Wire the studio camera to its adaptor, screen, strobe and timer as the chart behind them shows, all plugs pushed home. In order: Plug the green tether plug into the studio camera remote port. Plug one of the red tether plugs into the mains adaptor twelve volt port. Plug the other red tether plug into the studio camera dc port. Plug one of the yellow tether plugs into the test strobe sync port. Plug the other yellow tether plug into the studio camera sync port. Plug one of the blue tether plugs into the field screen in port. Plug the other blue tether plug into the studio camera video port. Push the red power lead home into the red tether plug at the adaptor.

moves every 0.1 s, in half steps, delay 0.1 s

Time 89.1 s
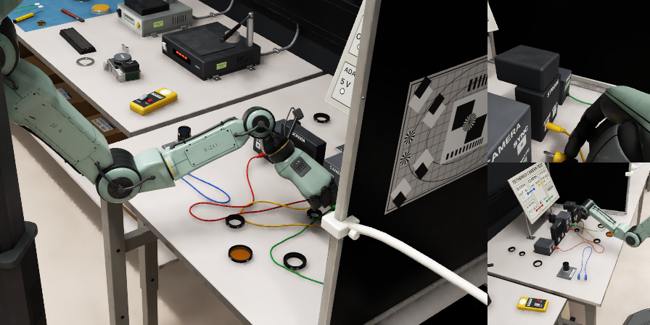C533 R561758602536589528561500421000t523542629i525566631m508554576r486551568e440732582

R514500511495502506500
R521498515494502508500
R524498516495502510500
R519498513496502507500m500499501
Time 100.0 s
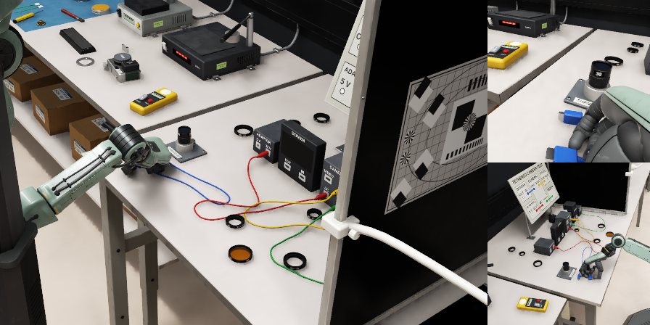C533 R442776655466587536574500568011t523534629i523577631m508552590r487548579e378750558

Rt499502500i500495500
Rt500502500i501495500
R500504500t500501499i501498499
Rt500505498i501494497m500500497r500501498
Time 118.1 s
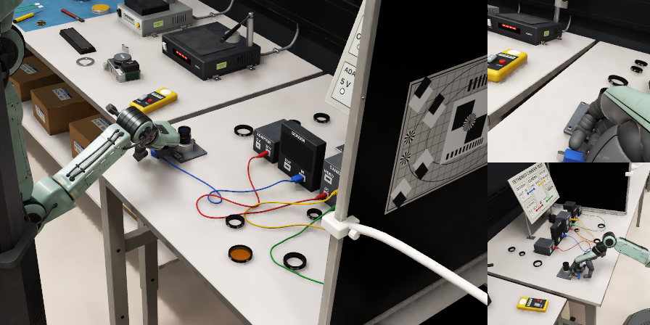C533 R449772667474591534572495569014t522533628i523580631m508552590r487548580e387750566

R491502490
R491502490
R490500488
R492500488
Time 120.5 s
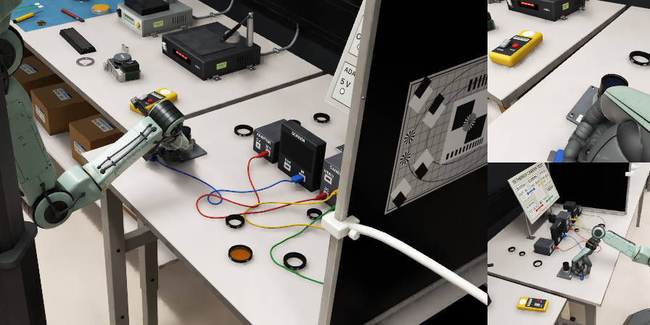C533 R450773663450585516559520579000t522547629i525563631m508552590r487548580e401748576

Rt501502498i501497498m500500497r500500497
Rm500499496r500500496
hold
Rt500502499i500498499m500500497r500501497
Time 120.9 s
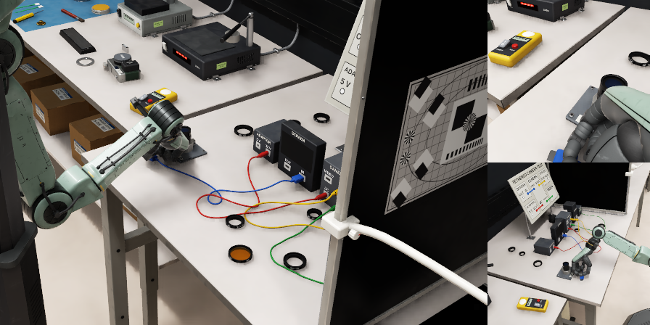C533 R450773663450585517559519578000t522547628i526562630m508551586r487548576e400748576

R500500500503500497500
R502500501515500489500t500499500i499502500m500501500r500500501
R504502501523500485500t500495500i499508500m500500503r500499504
R503504503514500490500t500493501i499511500r500499505
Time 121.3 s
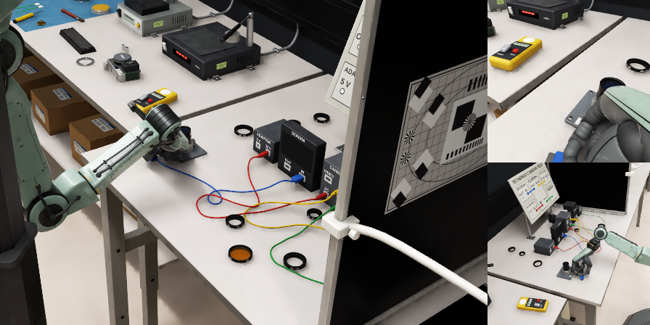C533 R451773664455586523560510580000t522546628i525564631m508552585r487549575e398749574

R504504505500500500500t500494500m500500503
R504506507486500510500t500496500m500501502
R504506505478500517500t500497500
R500504500483500512500
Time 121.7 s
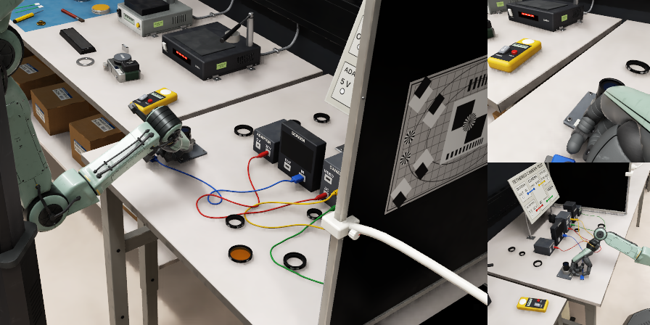C533 R451773665451585519559517579004t522539628i524573631m508553589r487548579e401748576

R496504495
R497504497497500503500t500500501
Rr500501501
R500502500
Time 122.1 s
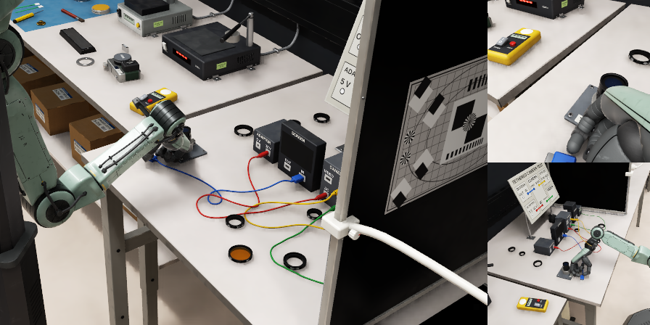C533 R451774664449585516559521578005t523539628i524574631m508553589r487548579e401748577

hold
R499502498t499498500i499502500
R497504497t499497500
R496504495
R496504493502500499500t499497501
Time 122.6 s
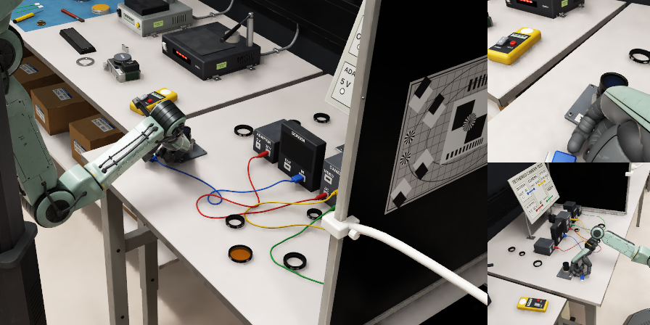C533 R450774664449585515559521578006t523539628i524575631m508553589r487549580e401748577

R496506495507500496500
R497508497514500490500
R496508495519500486500
R494506493521500485500t500501500
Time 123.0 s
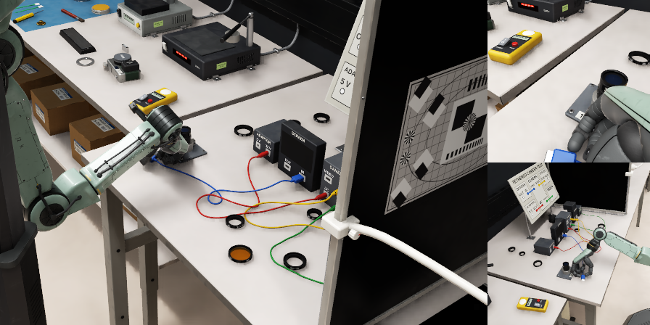C533 R450775663452586520559515579009t522536629i524576631m508553589r487549580e398749574

R494506493517500487500
R496504495
Rt500501500
hold
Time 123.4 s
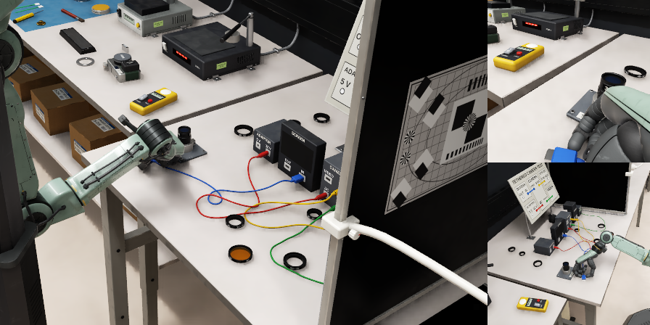C533 R449776662460587530560500580008t522537629i523576631m508553589r487549580e391750568

hold
Ri500499500
Rt500499500i500497500
Rt500501499i500497499r500500499
Rt500505498i501495497m500500497r500500496
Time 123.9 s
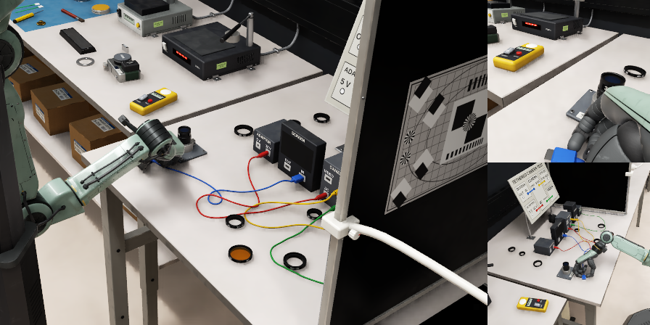C533 R449776662460587530560500580008t522537628i524574631m508553589r487549580e391750568

Rt501509496i502493496m500500496
Rt501506498i501495498r500500496
Rt500502499i500498499m500500496r500500497
Rt500502500m500500496r500500497
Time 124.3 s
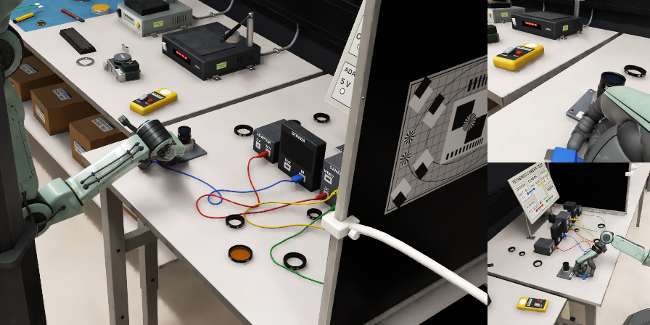C533 R449776662460587529560501580006t523538628i524574630m508553585r487549576e391750568

Rm500500496r500500497
Rt500503499i500497499m500500496r500501497
hold
R500494500502502499500m500500497r500501497
